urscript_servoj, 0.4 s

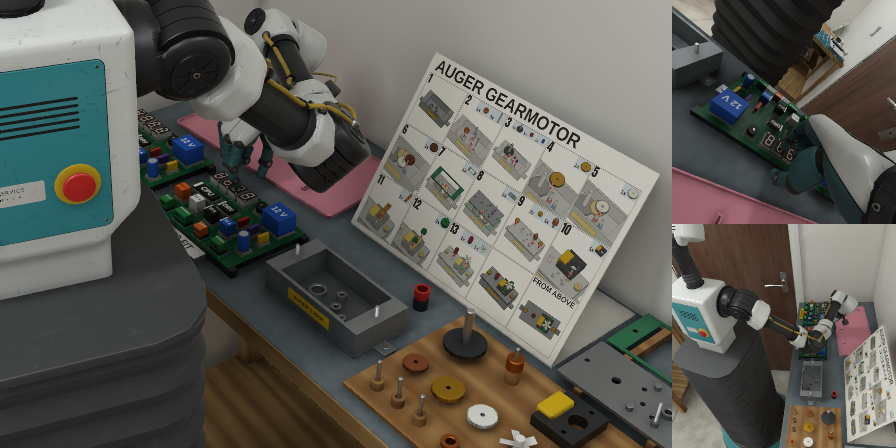R joints 13 43 84 79 -109 -101, 353 -407 45, 0 0 -100, -28 96 0, 20, tips 15 22 124, 15 71 125, 7 44 74, -10 40 66, -21 39 60. Torso joints 447. Base. Camera -1057 158 1039, 72 -37 -58, -42 -91 6
servoj([0.2341, 0.7549, 1.4659, 1.3804, -1.9106, -1.7667])
rq_move(202)
set_thumb([0.015, 0.022, 0.124])
set_index([0.015, 0.071, 0.125])
set_middle([0.007, 0.044, 0.074])
set_ring([-0.010, 0.040, 0.066])
set_little([-0.021, 0.039, 0.060])
set_torso([0.447])
set_base([0.000, 0.000, 0.0000])

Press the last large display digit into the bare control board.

servoj([0.2461, 0.7175, 1.4036, 1.3240, -1.9026, -1.8190])
set_thumb([0.015, 0.023, 0.125])
set_base([0.000, 0.000, -0.0001])
